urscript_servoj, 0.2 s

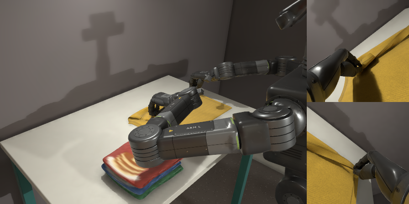R joints 81 50 -80 112 -156 66 -107, 602 -188 25, 33 1 -94, 94 0 33, 0, tips 16 39 125, 22 52 126, 6 49 126, -12 47 122, -27 49 110. L joints 80 41 -82 121 15 -82 82, 558 115 34, 39 0 -92, -92 0 -39, 0, tips 15 -41 125, 21 -53 126, 3 -47 125, -12 -47 122, -28 -49 109. Torso joints 179. Base. Camera -116 847 629, 61 -63 -48, -71 -70 3
servoj([1.4122, 0.8651, -1.4031, 1.9527, -2.7216, 1.1553, -1.8612]) # right
rq_move(255) # right
set_thumb([0.016, 0.039, 0.125]) # right
set_index([0.022, 0.052, 0.126]) # right
set_middle([0.006, 0.049, 0.126]) # right
set_ring([-0.012, 0.047, 0.122]) # right
set_little([-0.027, 0.049, 0.110]) # right
servoj([1.3897, 0.7111, -1.4319, 2.1064, 0.2606, -1.4271, 1.4234]) # left
rq_move(255) # left
set_thumb([0.015, -0.041, 0.125]) # left
set_index([0.021, -0.053, 0.126]) # left
set_middle([0.003, -0.047, 0.125]) # left
set_ring([-0.012, -0.047, 0.122]) # left
set_little([-0.028, -0.049, 0.109]) # left
set_torso([0.179])
set_base([0.000, 0.000, 0.0000])

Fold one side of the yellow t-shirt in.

servoj([1.4057, 0.8689, -1.4062, 1.9638, -2.7403, 1.1594, -1.8533]) # right
rq_move(254) # right
set_thumb([0.021, 0.077, 0.103]) # right
set_index([0.019, 0.028, 0.114]) # right
set_middle([0.005, 0.039, 0.120]) # right
servoj([1.3846, 0.7173, -1.4573, 2.1284, 0.2293, -1.4373, 1.4480]) # left
set_thumb([0.021, -0.080, 0.103]) # left
set_index([0.019, -0.030, 0.115]) # left
set_middle([0.005, -0.036, 0.119]) # left
set_base([0.000, 0.000, -0.0003])
